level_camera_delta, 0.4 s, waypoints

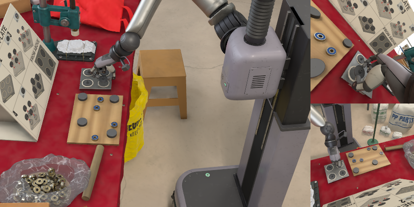R -139 1288 1453, 0 100 -2, -99 0 10, 18, tips 14 18 91, 14 60 92, 5 37 53, -8 36 47. Base. Camera 1322, 3 70 72, 100 -4 0

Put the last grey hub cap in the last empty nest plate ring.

R501521500495500501485t500505498i501493497m500500501r500500500 B500500500
